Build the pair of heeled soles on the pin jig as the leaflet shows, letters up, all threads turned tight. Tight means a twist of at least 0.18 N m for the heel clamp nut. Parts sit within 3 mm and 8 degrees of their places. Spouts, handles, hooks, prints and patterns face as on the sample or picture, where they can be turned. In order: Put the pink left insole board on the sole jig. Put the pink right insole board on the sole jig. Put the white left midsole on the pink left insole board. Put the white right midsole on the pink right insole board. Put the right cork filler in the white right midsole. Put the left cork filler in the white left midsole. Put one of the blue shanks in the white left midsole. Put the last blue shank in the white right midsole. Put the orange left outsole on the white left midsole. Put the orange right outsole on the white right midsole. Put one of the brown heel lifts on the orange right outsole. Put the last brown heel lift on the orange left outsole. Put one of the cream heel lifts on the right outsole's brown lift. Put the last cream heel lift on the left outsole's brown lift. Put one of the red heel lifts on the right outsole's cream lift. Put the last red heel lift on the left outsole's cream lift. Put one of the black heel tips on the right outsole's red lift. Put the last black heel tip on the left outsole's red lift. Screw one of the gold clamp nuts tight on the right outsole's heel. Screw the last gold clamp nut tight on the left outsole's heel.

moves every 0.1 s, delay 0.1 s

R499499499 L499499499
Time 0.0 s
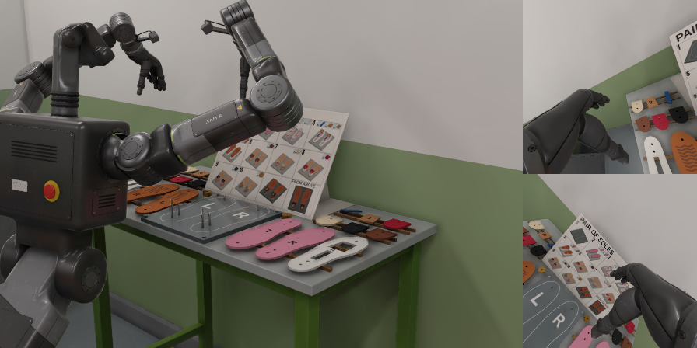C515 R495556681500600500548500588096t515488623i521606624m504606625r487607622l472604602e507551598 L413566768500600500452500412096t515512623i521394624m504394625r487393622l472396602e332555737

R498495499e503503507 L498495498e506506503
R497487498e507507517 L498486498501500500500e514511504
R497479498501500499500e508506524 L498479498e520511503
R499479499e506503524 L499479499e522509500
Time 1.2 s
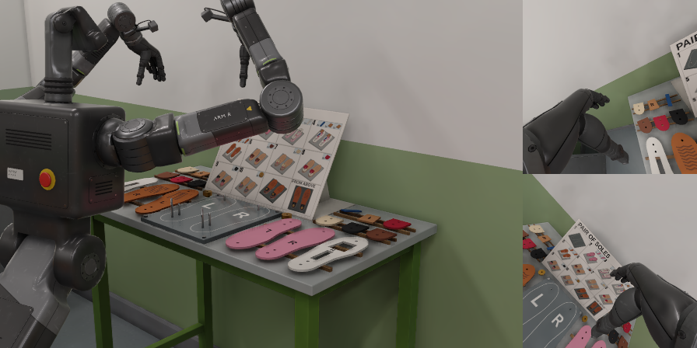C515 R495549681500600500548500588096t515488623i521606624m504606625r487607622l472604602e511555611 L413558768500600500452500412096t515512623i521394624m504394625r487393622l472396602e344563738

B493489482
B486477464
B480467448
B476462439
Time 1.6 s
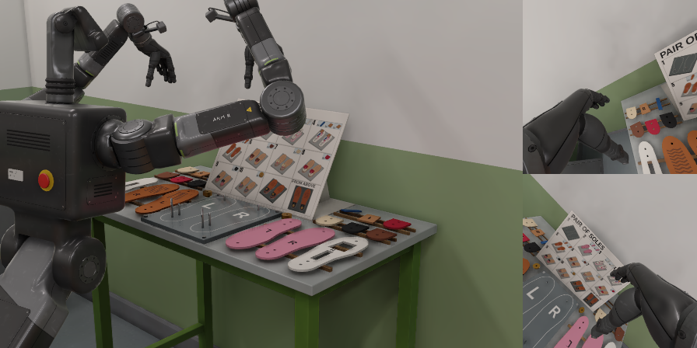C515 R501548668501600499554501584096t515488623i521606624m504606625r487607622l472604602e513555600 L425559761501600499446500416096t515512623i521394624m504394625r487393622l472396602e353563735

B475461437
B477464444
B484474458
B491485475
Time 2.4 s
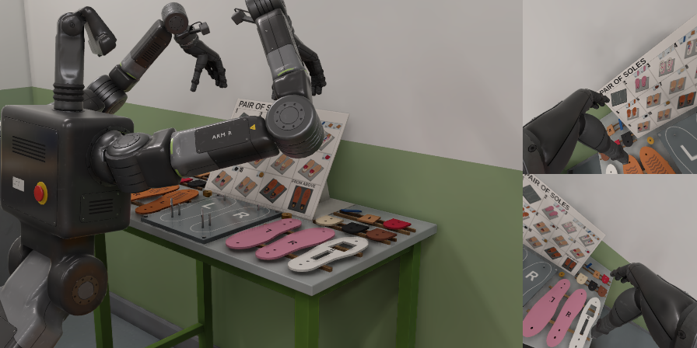C515 R518549623500600499569500572096t515488623i521606624m504606625r487607622l472604602e515555551 L461558729500600500431500428096t515512623i521394624m504394625r487393622l472396602e388564717

hold
hold
hold
hold
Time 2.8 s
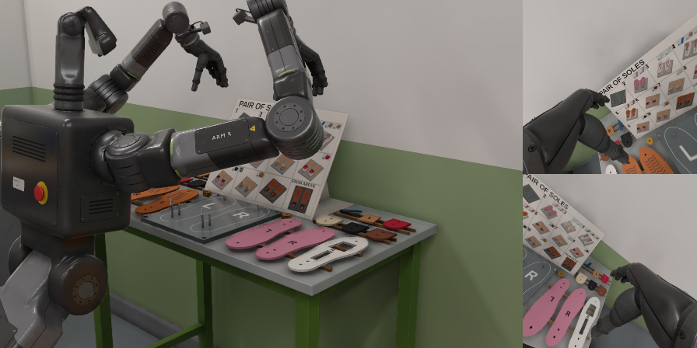C515 R519549621500600500569500572096t515488623i521606624m504606625r487607622l472604602e515555550 L462558727500600500431500428096t515512623i521394624m504394625r487393622l472396602e388563717

hold
hold
hold
L498499500
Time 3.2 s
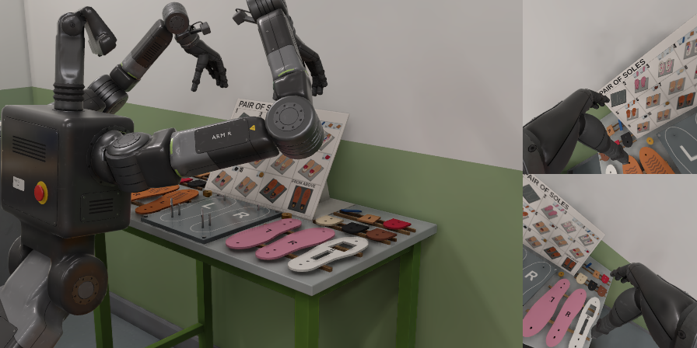C515 R518549622500600500569500572096t515488623i521606624m504606625r487607622l472604602e515555550 L462558728500600500431500428096t515512623i521394624m504394625r487393622l472396602e388563717

L495500503500501500500
L490502509501502501500e490502504
L484505516501503501500e479501508
L477507522502504501500e472501510
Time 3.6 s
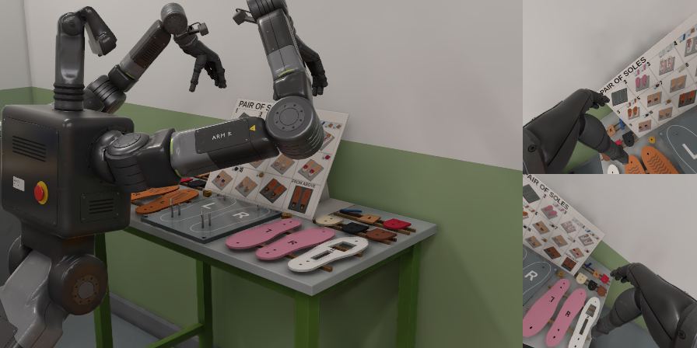C515 R518549622500600500569500572096t515488623i521606624m504606625r487607622l472604602e515555550 L460559730499600501429500429096t515512623i521394624m504394625r487393622l472396602e387564718

L470510528502505502500e464502511
L464512531502506502500e457503511
L458516532501507502500e450504510
L452518532501507502500e444505507
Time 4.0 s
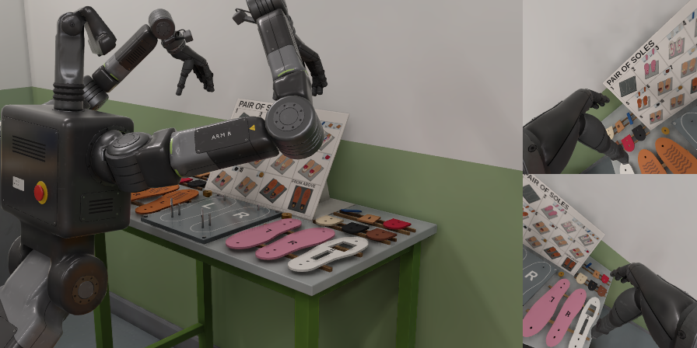C515 R518549622500600500569500572096t515488623i521606624m504606625r487607622l472604602e515555550 L448563741497600504424500435096t515512623i521394624m504394625r487393622l472396602e373564722

L448520531500507502500e441505503
L445523528500507501500e441506500
L444523524499507500500e439507495
L445522520498506500500e443506491
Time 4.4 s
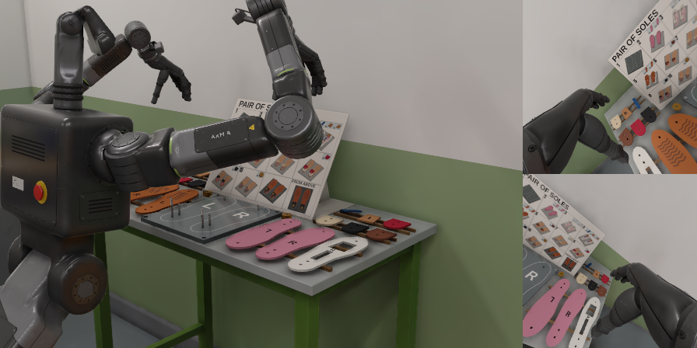C515 R518549622500600500569500572096t515488623i521606624m504606625r487607622l472604602e515555550 L428572753495600504418498442096t515512623i521394624m504394625r487393622l472396602e350566724

L447521515498505499500e448505488
L451521511498504498500e450506485
L455519508498503498500e456506484
L462515505498502498500e465504485
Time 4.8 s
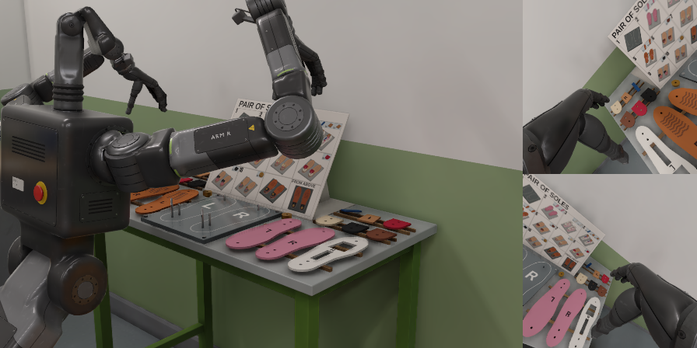C515 R518549622500600500569500572096t515488623i521606624m504606625r487607622l472604602e515555550 L407581760497600502414498448096t515512623i521394624m504394625r487393622l472396602e328569719

L470511502499501498500
L478508500499501498500
L487505499
hold
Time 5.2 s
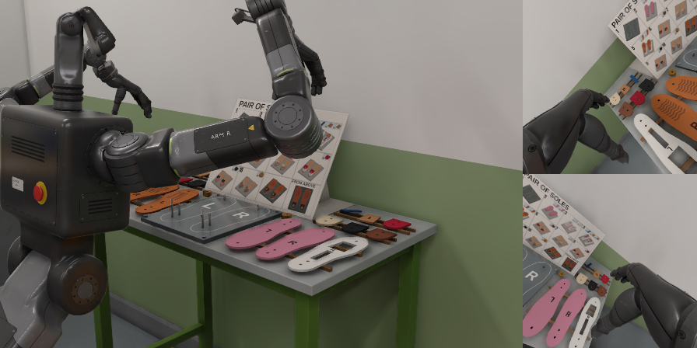C515 R518548622500600500569500572096t515488623i521606624m504606625r487607622l472604602e515555550 L396586761500600500413500450096t515512623i521394624m504394625r487393622l472396602e315571713

hold
hold
L500498499
hold
L499497498
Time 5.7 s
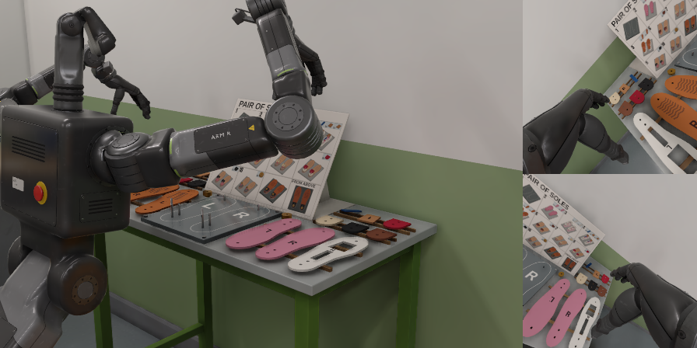C515 R518549622500600500569500572096t515488623i521606624m504606625r487607622l472604602e515555550 L396586761500600500413500450096t515512623i521394624m504394625r487393622l472396602e315571713

hold
hold
L500498499
hold
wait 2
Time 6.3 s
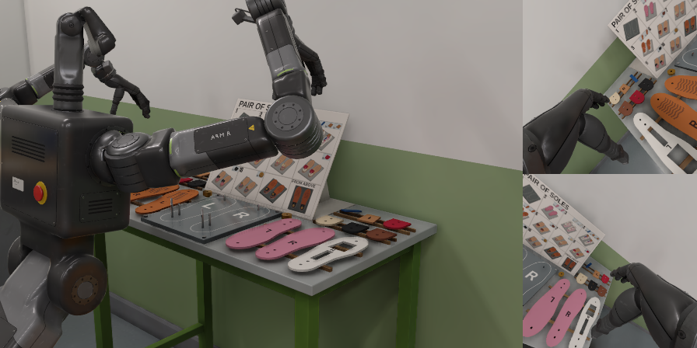C515 R518549622500600500569500572096t515488623i521606624m504606625r487607622l472604602e515555550 L396586761500600500413500450096t515512623i521394624m504394625r487393622l472396602e315571713

R499500500
R497501502502499502500
R495502504503497504500
R493503506504496505500
R490504508505496507500e500503497
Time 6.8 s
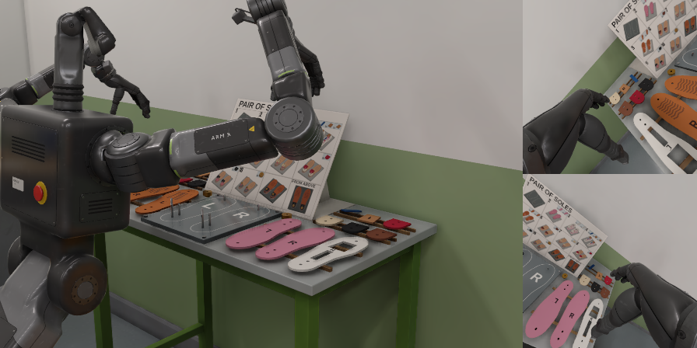C515 R517549624497600502567501574096t515488623i521606624m504606625r487607622l472604602e515556550 L396586761500600500413500450096t515512623i521394624m504394625r487393622l472396602e315571713

R487504510507495509500e500505493
R484504512509494512500e500507492
R480504513510493514500e501510493
R477503513511493517500e500510492
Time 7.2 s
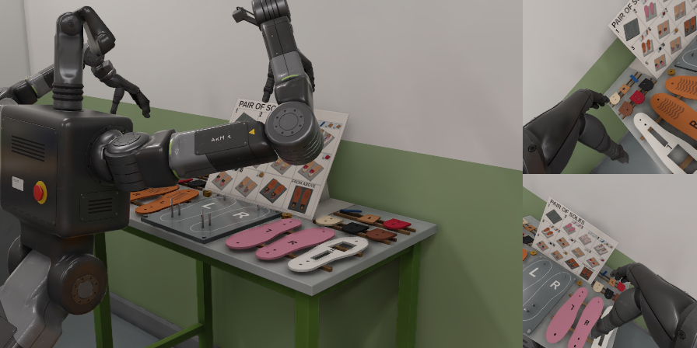C515 R511551629483598512562502579096t515488623i521606624m504606625r487607622l472604602e515558548 L396586761500600500413500450096t515512623i521394624m504394625r487393622l472396602e315571713

R474499513512493520500e500510492
R471496513513494523500e500512491
R469492512514494526500e500513492
R468487510515494529500e499513489
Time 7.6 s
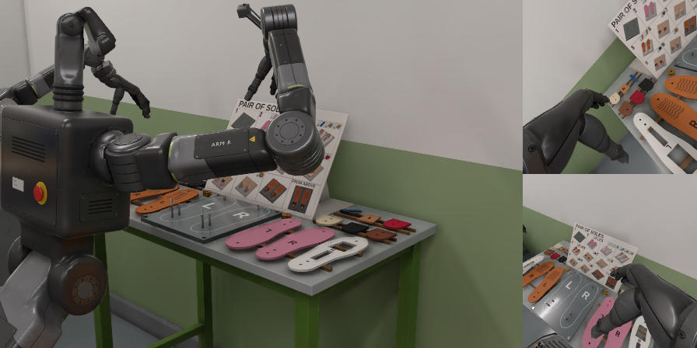C515 R499551635455586524553504585096t515488623i521606624m504606625r487607622l472604602e515562546 L396586761500600500413500450096t515512623i521394624m504394625r487393622l472396602e315571713

R470481508515495533500e498513486
R473474505515497536500e497512485
R478468503515498539500e497513486
R484462500514499543500e497514487
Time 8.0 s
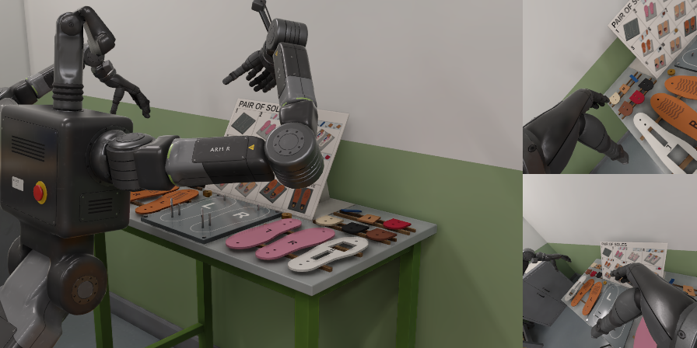C515 R486541639421551535545509589096t515488623i521606624m504606625r487607622l472604602e515566541 L396586761500600500413500450096t515512623i521394624m504394625r487393622l472396602e315571713

R494457498513501546500e496513486
R506455496512503549500e494511483
R516455495511503550500e494510484
R523462497510502549500e496511489
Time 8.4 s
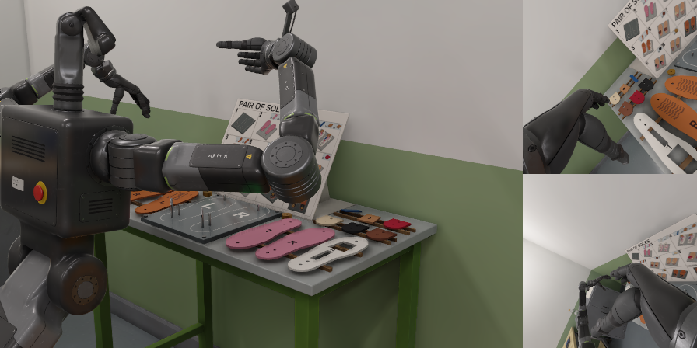C515 R484522639409488540538519591096t515488623i521606624m504606625r487607622l472604602e513571535 L396586761500600500413500450096t515512623i521394624m504394625r487393622l472396602e315571713

R524473503508501546500e498510495
R525485511506501543500e500509500
R528496516503503541500e501508503
R534510521499505541500e502510505
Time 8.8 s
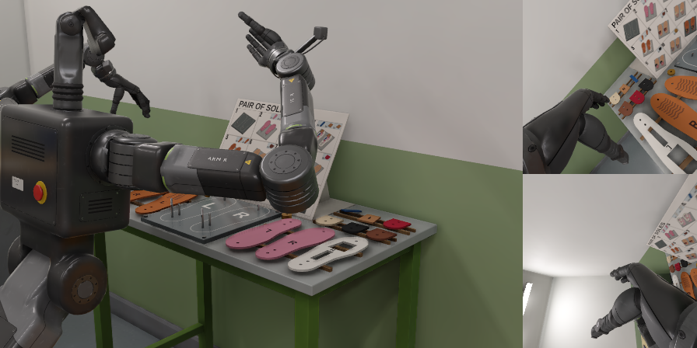C515 R495510641436433538524529593096t515488623i521606624m504606625r487607622l472604602e512575533 L396586761500600500413500450096t515512623i521394624m504394625r487393622l472396602e315571713

R537524524493507541500e501510504
R539539527488508541500
R536554527483508540500e501510504
R530569527478508539500e501509504
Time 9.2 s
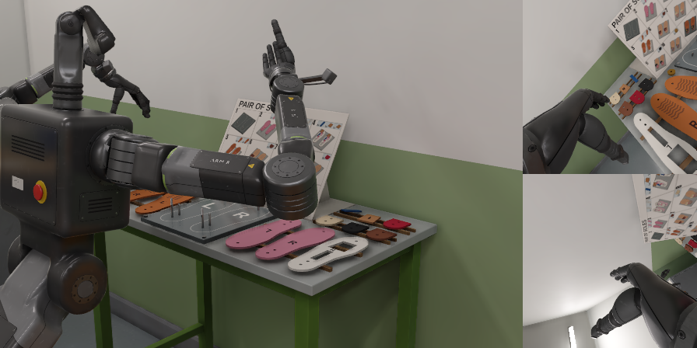C515 R514523653490415552509552585096t515488623i521606624m504606625r487607622l472604602e513580535 L396586761500600500413500450096t515512623i521394624m504394625r487393622l472396602e315571713

R528582524473508543500e501507503
R538579512474510552500
R552561495482515557500
R559540481491519557500e498491494
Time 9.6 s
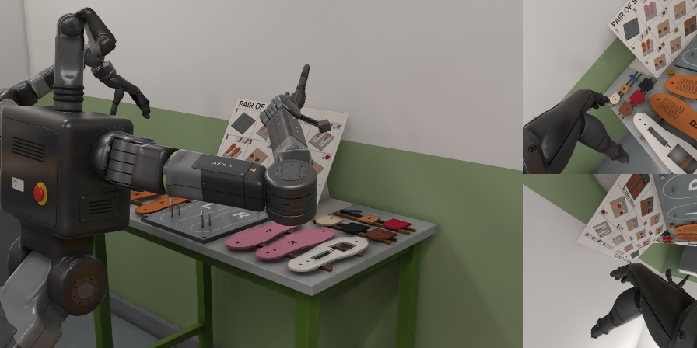C515 R532555659547450573475572565096t515488623i521606624m504606625r487607622l472604602e513582535 L396586761500600500413500450096t515512623i521394624m504394625r487393622l472396602e315571713

R555529474497522555500e498489493
R547525470501524552500e498487493
R539526468502525549500e499492496
R532524466504525547500e498493494
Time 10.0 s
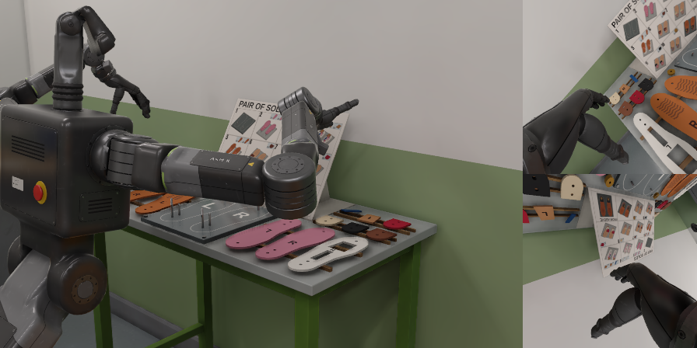C515 R553569647586501551454545577096t515488623i521606624m504606625r487607622l472604602e512578533 L396586761500600500413500450096t515512623i521394624m504394625r487393622l472396602e315571713

R525522466505525545500e498493495
R519519466506526543500e498493495
R512517467506526540500e498494496
R508514468506526538500e498494496
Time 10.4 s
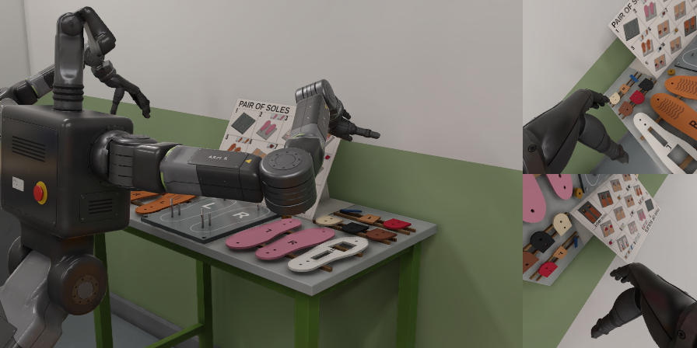C515 R561578635585545526464516592096t515488623i521606624m504606625r487607622l472604602e511576531 L396586761500600500413500450096t515512623i521394624m504394625r487393622l472396602e315571713

R504511470506525536500e498494496
R501509473506524533500e498495495
R498507475505523531500e498495496
R497505478505521528500e499496498
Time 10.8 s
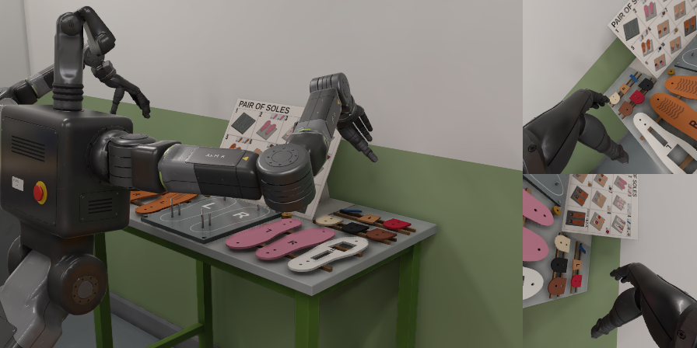C515 R561584622559580506494497600096t515488623i521606624m504606625r487607622l472604602e510573529 L396586761500600500413500450096t515512623i521394624m504394625r487393622l472396602e315571713

R496502479505520526500e498496496
R495502481504519523500e498497496
R494500484503517520500
R495499486503515518500
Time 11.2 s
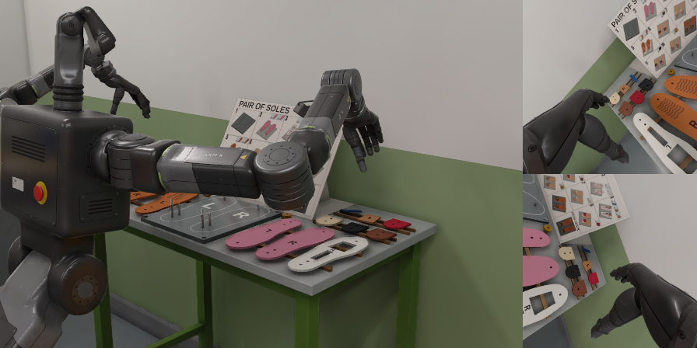C515 R558586614529596499523494597096t515488623i521606624m504606625r487607622l472604602e509572527 L396586760500600500413500450096t515512623i521394624m504394625r487393622l472396602e315571713

R495499488502513516500
R496498490502511513500
R496498492501509511500
R497498493501508509500
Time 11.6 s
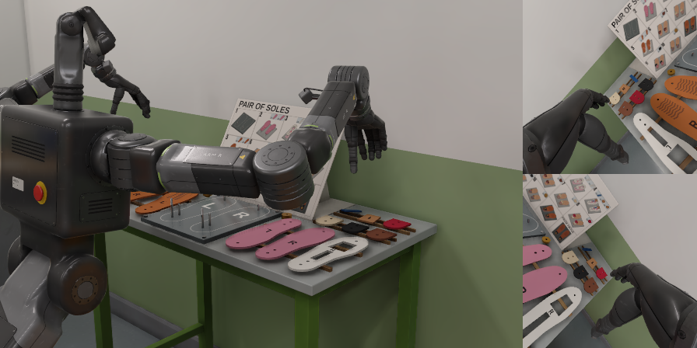C515 R555586610506600499542498591096t515488623i521606624m504606625r487607622l472604602e509572527 L396586760500600500413500450096t515512623i521394624m504394625r487393622l472396602e315571713

R497498495501505506500
R498499497500503503500
R499499499500501501500
hold
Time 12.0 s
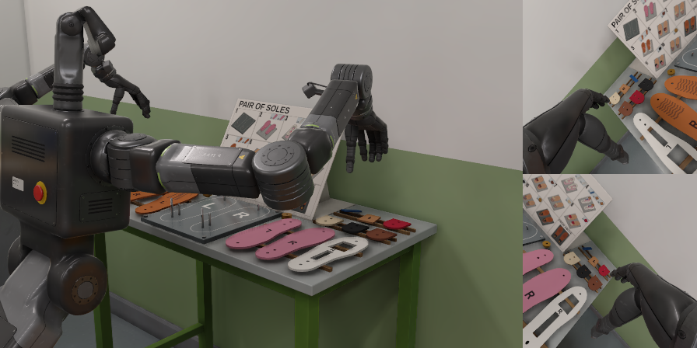C515 R555586608500600500547500588096t515488623i521606624m504606625r487607622l472604602e509571526 L396586760500600500413500450096t515512623i521394624m504394625r487393622l472396602e315571713

R499499500
hold
R499499499
hold
hold
R499498499
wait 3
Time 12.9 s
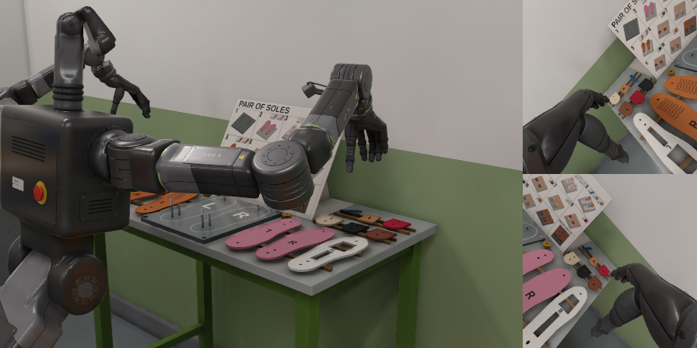C515 R554586608500600500547500589096t515488623i521606624m504606625r487607622l472604602e509571526 L396586760500600500413500450096t515512623i521394624m504394625r487393622l472396602e315571713

hold
Li501500500r500505501
Lm501500500r500528499l501515506
Li502500500m502500500r501560478l505546502
Lr502559452l507563478
R499499499 Lr503535447l506548454
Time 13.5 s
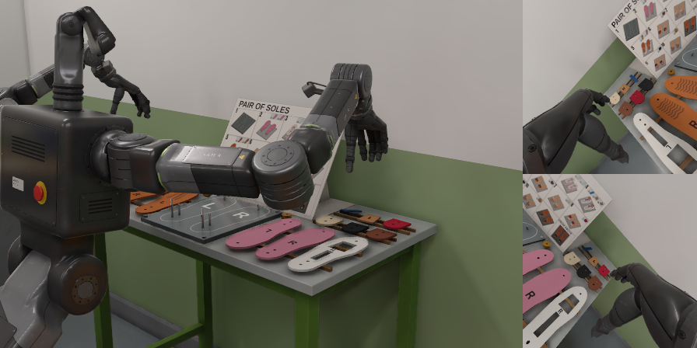C515 R554586608500600500547500589096t515488623i521606624m504606625r487607622l472604602e509571526 L396586760500600500413500450096t515512623i523395624m505394625r486440612l474427609e315571713

Lr502509466l503520458
Ll500500479
Lr500500497l500498494
Ll500499497
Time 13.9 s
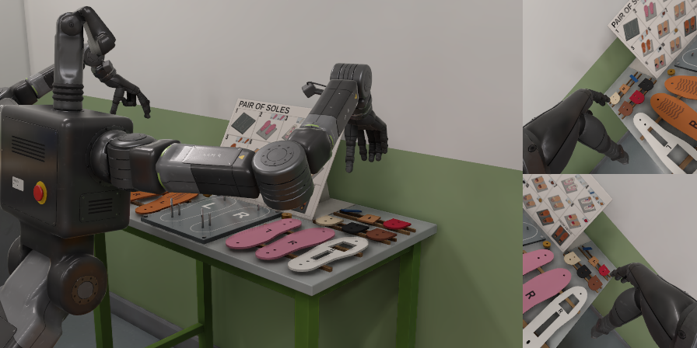C515 R554586608500600500547500589096t515488623i521606624m504606625r487607622l472604602e509571526 L396586760500600500413500450096t515512623i523394624m506394625r490460567l478460562e315571713

Ri501500500r500495501 Ll501500497
Rm501500500r500472499l501485506 Ll501500499
Ri502500500m502500500r501440477l505454502 Ll501501499
Rr502441452l507437478
Rr504465447l506452454
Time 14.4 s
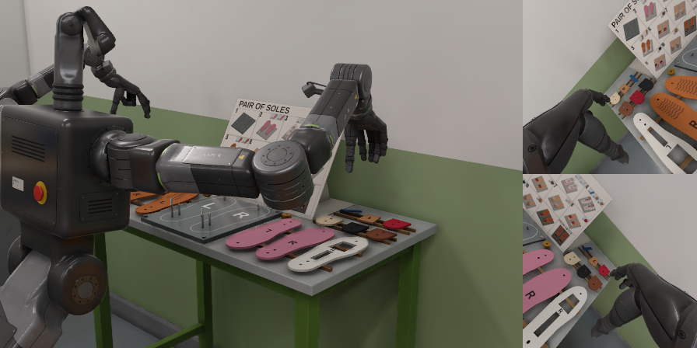C515 R554586608500600500547500589096t515488623i523606624m505606625r486560612l473573609e509571526 L396586760500600500413500450096t515512623i523394624m506394625r490460566l479461560e315571713

Rr502492466l504480458
Rr500500488l501498479
Rr500500497l500501493
R499500500500499500500t500504501i501495501m500496500l501501496 L499500499500499500500t500496501i501506501m500504500
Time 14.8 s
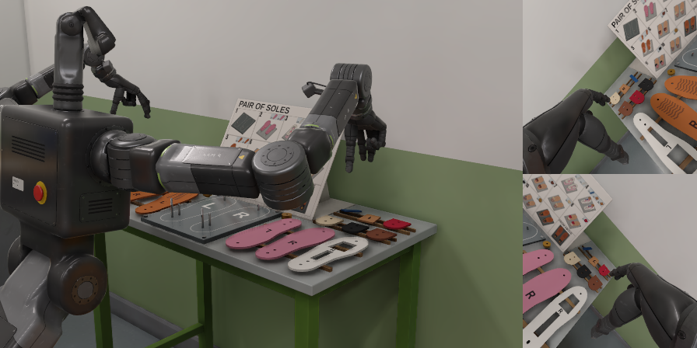C515 R554586608500600500547500589096t515488623i523606624m506606625r490540567l478538563e509571526 L396586760500600500413500450096t515512623i523394624m506394625r490460566l479461560e315571713

R495502502500497500500t500505501m500495500 L499502498500496500500t500495501m500505500
R490506505500494500500t500504501m500495500 L498506497500491500500t500496501m500505500
R482511509500489500500t500506501i500497500m500498500 L497511496500485500500t500496501m500501500
R474518513500483500500t500501500i500499500m500498500 L496516494500478500500t500498500m500502500
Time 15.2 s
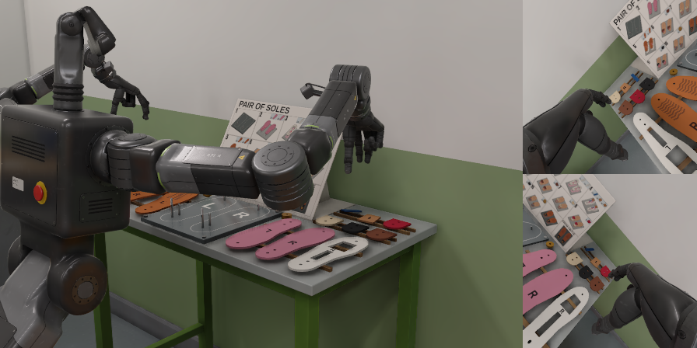C515 R553587609500600500543500590094t515492624i524601625m506602625r490540566l479539560e509572526 L396587760500600500416500445093t515508624i524400625m506398625r490460566l479461560e314571712

R466524517500477500500 L495519493500473500500
R461527520500473500500i500501500e500502499 L495521492500471500500
R458529523500471500500 L495522492500470500500
R457530524501470501500 L496523492500469500500
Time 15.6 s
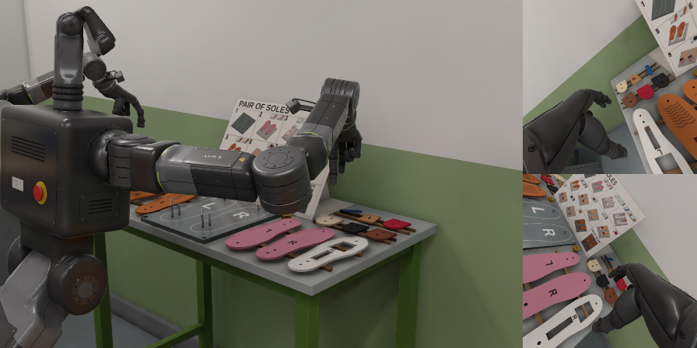C515 R540596616500600500515500599091t515494624i524600625m506600625r490540566l479539559e508573525 L394594758500600500440500420090t515506624i524400625m506400625r490460566l479461560e310572710

R457531524500471501500 L496521493500469499500
R458531523500471501500 L496522493500470500500
R457531523500471500500 L496522492500470500500
R457531523501471500500 L496522492500470500500e512501508
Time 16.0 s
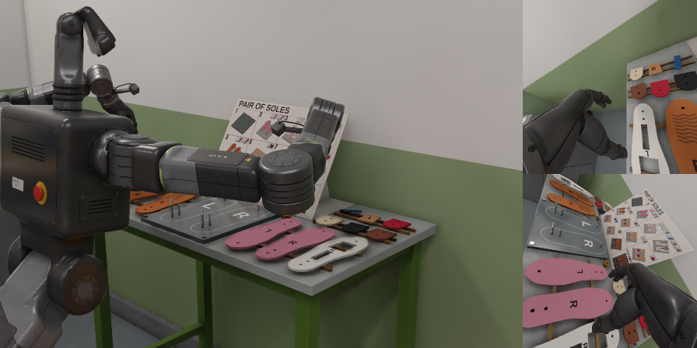C515 R523609625500600500475500597091t515493624i524600625m506600625r490540566l479539559e511576531 L392604755500600500478500403090t515506624i524400625m506400625r490460566l479461560e312574711

R457530523501471500500 L495522492500469500500
R461529521500473501500 L495521493500469500500
R468528517500478501500 L496522492499469500500
R478525512500485500500e504510519 L496522492500470500500
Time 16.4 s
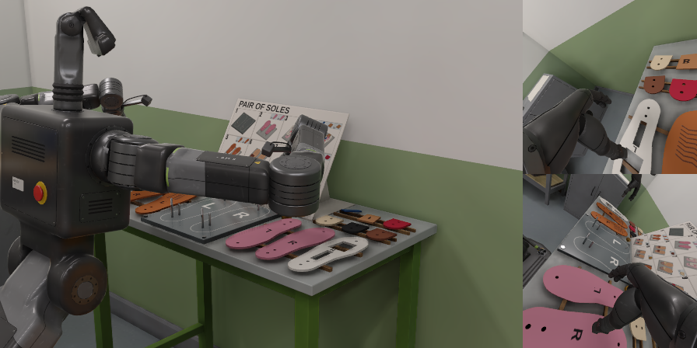C515 R507621635500600500439500579091t515493624i524600625m506600625r490540566l479539559e515581541 L390613752500600500519500402090t515506624i524400625m506400625r490460566l479461560e317575715

R488521506500492500500e502505511 L495522491500470500500
R494514502500496500500 L495522492500471500500
R498507499 L496523493500474500500
L497523494500480500500
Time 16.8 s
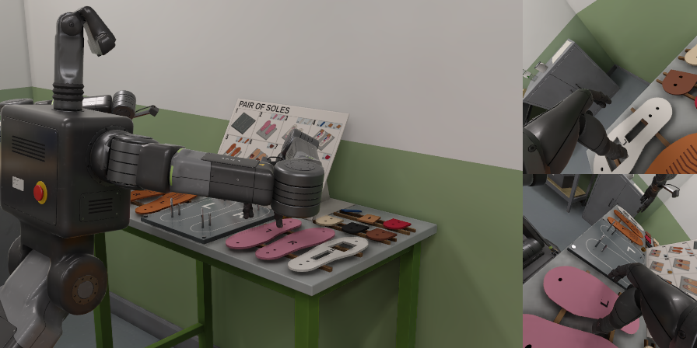C515 R500630638500600500428500569091t515493624i524600625m506600625r490540566l479539559e516584547 L388623749501600500561500421090t515506624i524400625m506400625r490460566l479461560e326579719

L498520496500488500500
L498514498
L499507499500499500500
hold
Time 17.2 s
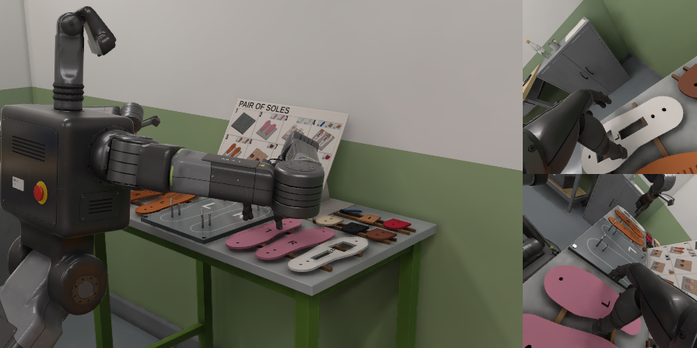C515 R500631638500600500428500569091t515493624i524600625m506600625r490540566l479539559e516584547 L388631748500600500572500431090t515506624i524400625m506400625r490460566l479461560e328581719

hold
hold
R500500499t500503500i500499500
R499502499t500509502i500496501m500496501r500500499l500500499
R499504499t500502500i500499500m500499500r500501500l500499500
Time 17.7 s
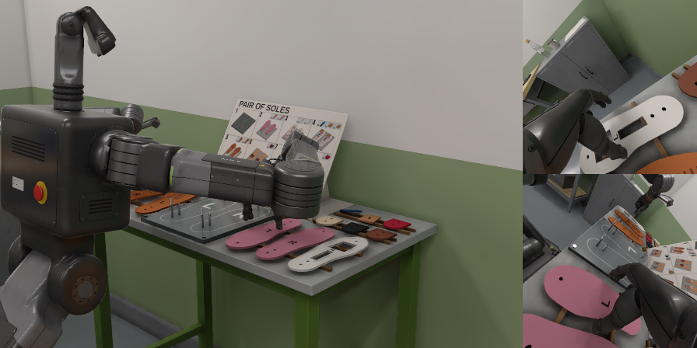C515 R501631638500600500428500569089t515495624i524599625m506600625r490540566l479539559e516584547 L388631748500600500572500431090t515506624i524400625m506400625r490460566l479461560e328581719

R499505499i500499500m500499500l500500501
R499505499r500500501l500500501
R499504499
R499504499
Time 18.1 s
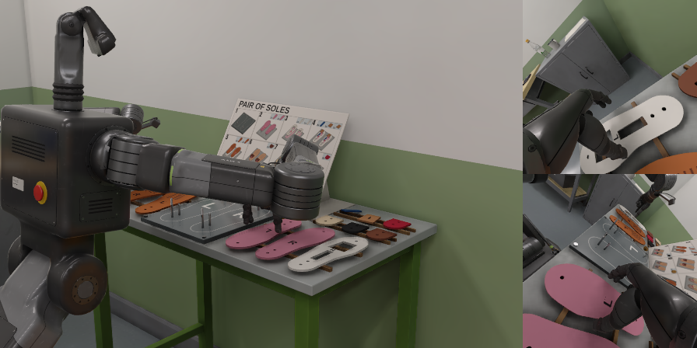C515 R500633638500600500428500569086t515496624i524598626m506598625r490540567l479539560e516585547 L388631748500600500572500431090t515506624i524400625m506400625r490460566l479461560e328581719

R499504499
R499505499
R500505499
R500505499
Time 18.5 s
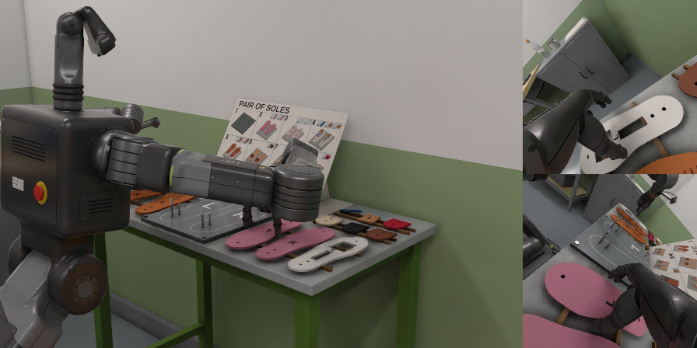C515 R500635638500600500428500569086t515496624i524598626m506598625r490540567l479539560e516586547 L388631748500600500572500431090t515506624i524400625m506400625r490460566l479461560e328581719

R500505499
R499505499
R499505500
R499505500
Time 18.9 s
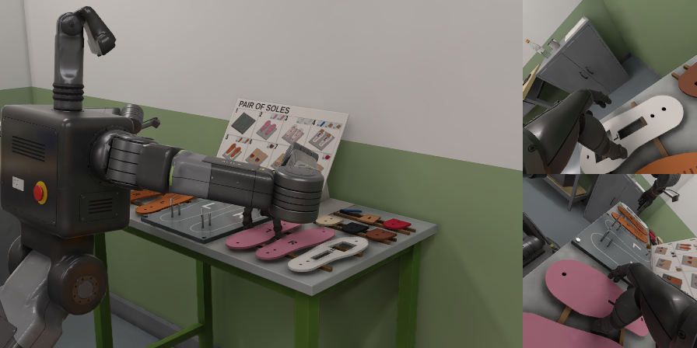C515 R500638638500600500428500569086t515496624i524598626m506598625r490540567l479539560e516587547 L388631748500600500572500431090t515506624i524400625m506400625r490460566l479461560e328581719

R500505499
R500504499
R500499499
hold
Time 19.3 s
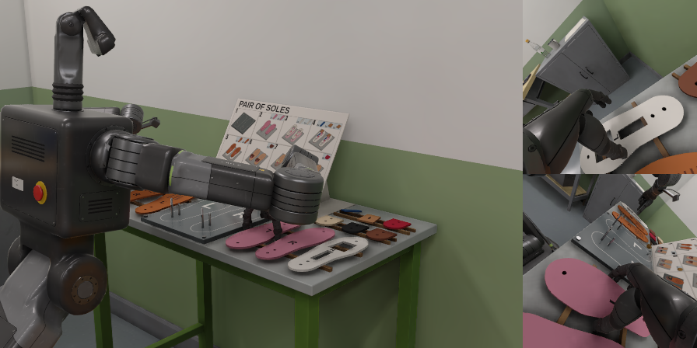C515 R500639638499600501428499569086t515496624i524598626m506598625r490540567l479539560e516587547 L388631747500600500572500431090t515506624i524400625m506400625r490460566l479461560e328581719

Rm501499500
hold
R499499499
hold
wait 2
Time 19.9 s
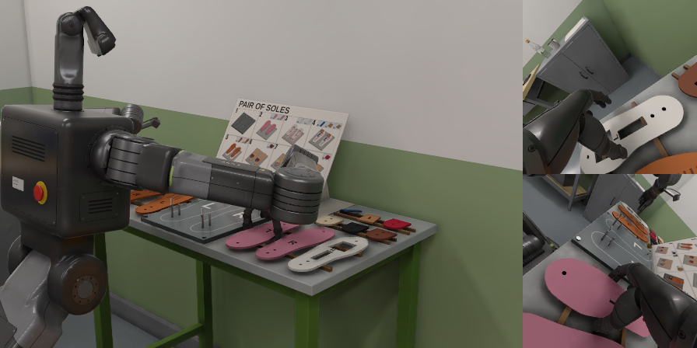C515 R500639638500600500428500569086t515496624i524598626m507598625r490540567l479539560e516587547 L388631748500600500572500431090t515506624i524400625m506400625r490460566l479461560e328581719

R500498499m500500501
R500497498501500499500
Rt500505500i500496500m500495500
R499497499t500506500m500496500
Rt500506500i500496500m500496500
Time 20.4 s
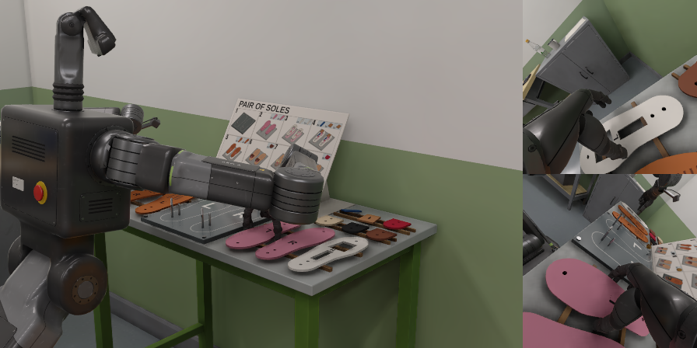C515 R500638638501600501428500569080t515500624i524595626m507594625r490540567l479539560e516587546 L388631747500600500572500431090t515506624i524400625m506400625r490460566l479461560e328581719

Rt499500500i500501500m500495500
R500498499
Rt500504500i500498500m500500499r500500499
Rt501515501i499494501m500498500r500500498l500500498
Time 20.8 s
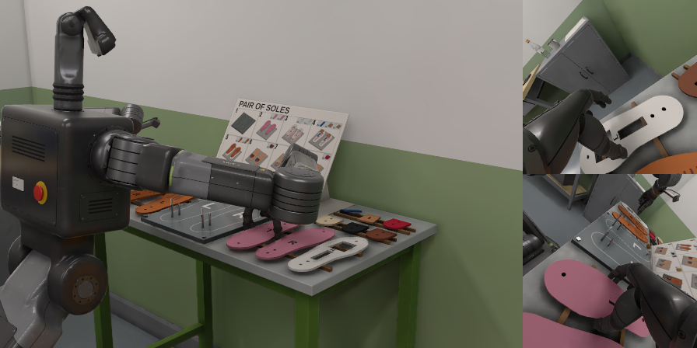C515 R500638638500600501428500569080t515498624i524596625m507592625r490540567l479539560e516587547 L388631748500600500572500431090t515506624i524400625m506400625r490460566l479461560e328581719

Rt501523500i499490501m500494500r500500497l501500497
Rt501523500i499489501m499490500r500500497
Ri499487500m499488499r500500497l501501497
Rr500500497
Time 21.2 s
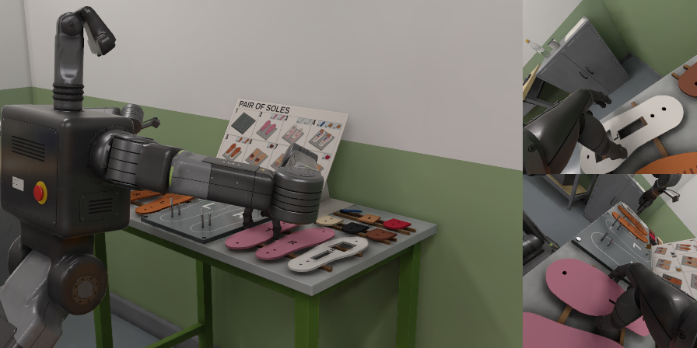C515 R500638638500600501428500569075t515503625i524595626m506593625r490540563l479539557e516587547 L388631748500600500572500431090t515506624i524400625m506400625r490460566l479461560e328581719

Ri500488501r500500497l501500498
R499497499m500490499r500500497l500500498
R499491499
R499481500500501500500r500501497l500500498
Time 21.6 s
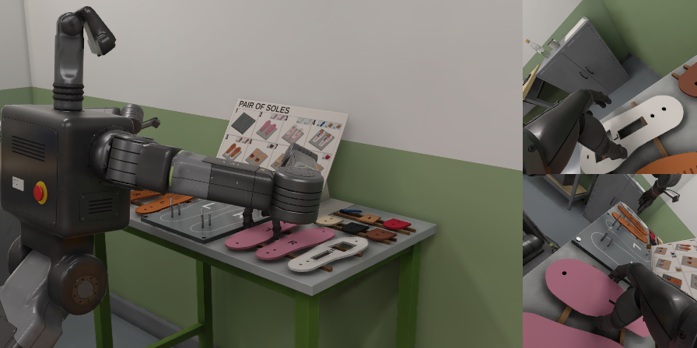C515 R500637638500600500428500569075t515503625i524594625m506592625r490540560l479540554e516587546 L388631748500600500572500431090t515506624i524400625m506400625r490460566l479461560e328581719

R499468501500503500500
R497460503500507500500r500501498l500501498
R493461506500513500500
R490471510500520500500
